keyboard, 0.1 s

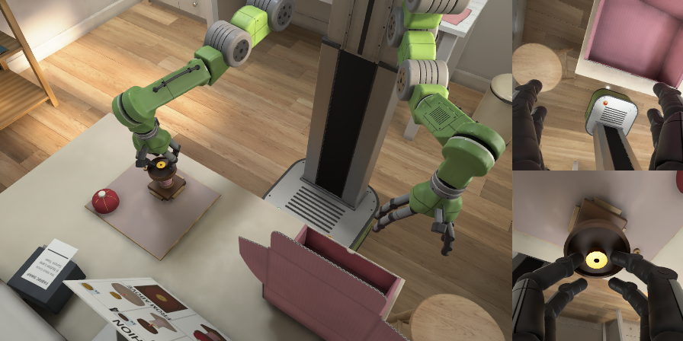R -269 860 736, 4 98 22, -99 0 16, 30, tips 18 -23 147, 18 23 146, -18 21 146, -18 -21 146. L 332 759 440, -14 99 -7, -94 -11 32, 126, tips 18 74 147, 18 -74 147, -18 -74 147, -18 74 147. Base. Camera 974, 0 78 63, 100 1 0

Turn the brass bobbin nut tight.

R> a3 s1 q12 x1
